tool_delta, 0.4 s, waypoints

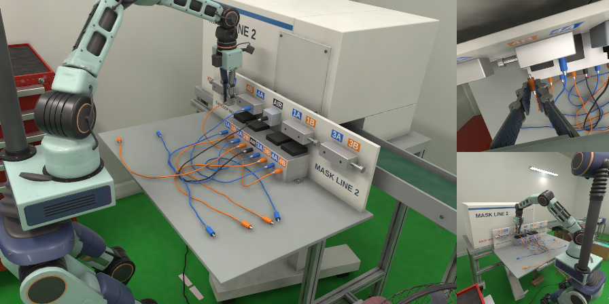R 25 539 1379, 7 100 5, 55 0 -83, 12. Base. Camera 696, 2 48 88, 100 -5 0

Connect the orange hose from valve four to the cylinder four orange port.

R505504500500500500488 B500500500
